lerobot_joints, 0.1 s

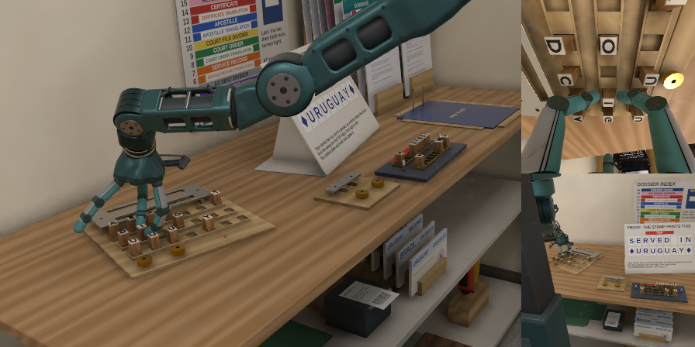R joints -27 53 37 -34 -76 -95, 632 238 40, 6 16 -99, -65 76 8, 91, tips 0 -24 152, 21 12 152, -99 57 134. Torso joints 634. Base. Camera -237 947 519, 59 -74 -34, -80 -60 -8
{"j1.pos": -27.3, "j2.pos": 52.7, "j3.pos": 37.0, "j4.pos": -33.6, "j5.pos": -75.6, "j6.pos": -95.3, "grip.pos": 62, "thumb_x.pos": 0.0, "thumb_y.pos": -23.8, "thumb_z.pos": 152.5, "index_x.pos": 20.5, "index_y.pos": 11.8, "index_z.pos": 152.2, "middle_x.pos": -98.7, "middle_y.pos": 57.0, "middle_z.pos": 134.2, "t1.pos": 633.9, "forward.pos": 0.0, "left.pos": 0.0, "turn_left.pos": 0.0}

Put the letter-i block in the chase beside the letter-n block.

{"j1.pos": -27.3, "j2.pos": 52.8, "j3.pos": 36.6, "j4.pos": -33.6, "j5.pos": -75.3, "j6.pos": -95.2, "grip.pos": 61, "thumb_x.pos": 0.0, "thumb_y.pos": -23.7, "thumb_z.pos": 152.5, "index_x.pos": 20.7, "index_y.pos": 11.4, "index_z.pos": 152.3, "middle_x.pos": -98.8, "middle_y.pos": 57.1, "middle_z.pos": 134.2, "t1.pos": 633.9, "forward.pos": 0.1, "left.pos": 0.0, "turn_left.pos": 0.0}
